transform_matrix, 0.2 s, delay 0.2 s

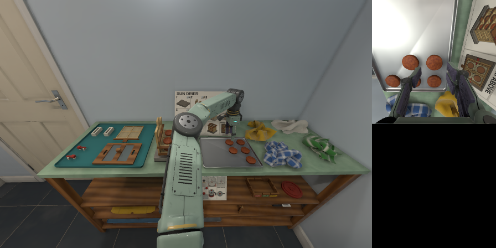R 836 -287 75, -1 -12 -99, 100 -1 -1, 57. Base. Camera 245 -2 542, 84 -2 -55, -2 -100 0
matrix: 0.008 1.000 -0.007 0.836 0.993 -0.009 -0.115 -0.287 -0.115 -0.006 -0.993 0.075; gripper: 0.057
base: 0.000 0.000 0.000

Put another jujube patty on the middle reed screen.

matrix: 0.008 1.000 -0.001 0.836 0.993 -0.008 -0.119 -0.288 -0.119 0.000 -0.993 0.067
